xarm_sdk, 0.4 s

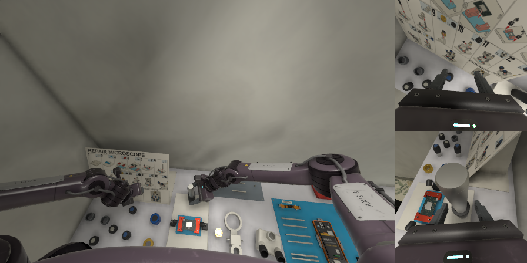R 373 62 97, -17 65 -74, 97 26 0, 64. L 340 323 156, 31 15 -94, 42 -91 0, 66. Base. Head 5 48. Camera 134 9 837, 67 6 -74, 9 -100 0
right.set_servo_cartesian([373.5, 61.7, 96.6, 180.0, -42.7, 105.0])
right.set_gripper_position(495)
left.set_servo_cartesian([340.2, 323.3, 156.4, -179.7, -20.0, 24.9])
left.set_gripper_position(508)
base.move(0.0, 0.0, 0.0)
head.move(5.0, 47.6)

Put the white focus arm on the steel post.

right.set_servo_cartesian([377.8, 44.9, 114.1, 179.5, -42.0, 105.3])
base.move(0.0, -0.1, 0.0)
